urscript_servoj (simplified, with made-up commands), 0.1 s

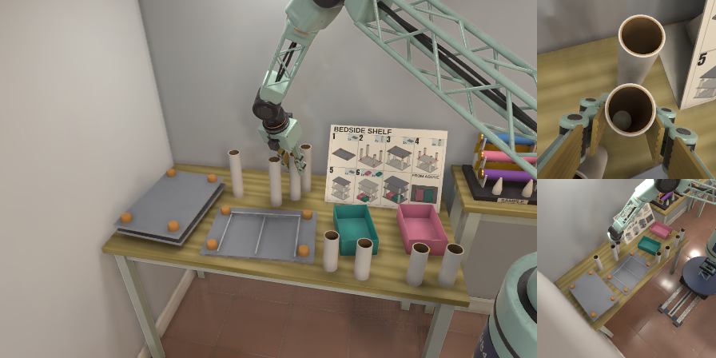R joints 41 60 86 -45 35 110, 635 -717 143, -18 -38 -91, -91 42 0, 43. Torso joints 219. Base. Camera 417 496 876, 22 -82 -54, -97 -23 -5
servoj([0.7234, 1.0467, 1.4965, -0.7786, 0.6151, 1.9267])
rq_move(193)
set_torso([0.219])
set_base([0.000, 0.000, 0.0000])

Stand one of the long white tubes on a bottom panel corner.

servoj([0.7234, 1.0383, 1.4999, -0.7742, 0.6180, 1.9212])
rq_move(194)
